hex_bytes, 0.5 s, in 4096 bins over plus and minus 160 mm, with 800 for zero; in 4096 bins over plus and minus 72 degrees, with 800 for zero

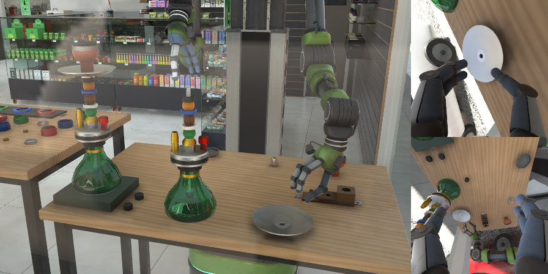R -64 214 1309, 16 98 -7, 38 0 93, 126, tips 0 -72 145, 12 71 146, -12 71 147. L 263 491 1032, -62 71 -33, 62 71 34, 42, tips 0 30 145, 12 -29 146, -12 -29 147. Base. Camera 1277, 0 31 95, 100 0 0

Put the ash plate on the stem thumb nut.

800800800800800800000800800800800800800800800800800800800800800800CBA80089C80480098978380098B788800800800
